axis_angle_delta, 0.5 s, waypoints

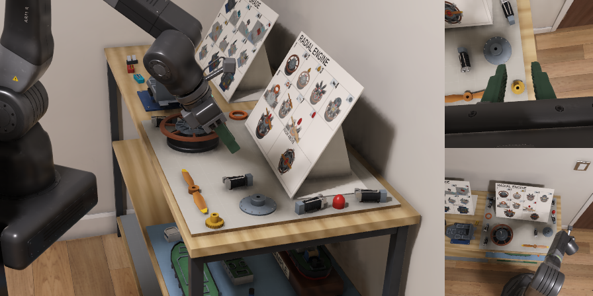R 149 -458 210, 32 -44 -84, -81 -58 0, 32. Base. Camera -1056 -923 836, 83 33 -44, 38 -93 1

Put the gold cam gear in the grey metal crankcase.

position: -1.3 4.2 -14.1; rotation: -0.53 -0.49 0.69 3.4
